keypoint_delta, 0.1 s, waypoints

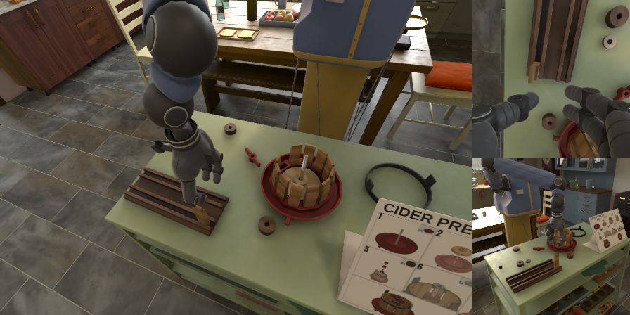R -116 472 307, 3 100 6, 32 -6 94, 36, tips 0 -30 176, 15 28 178, -15 29 178. Camera 652, -7 77 64, 100 9 0

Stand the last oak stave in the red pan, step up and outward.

R468516478494499505501500493t500500500i500500500m500500500
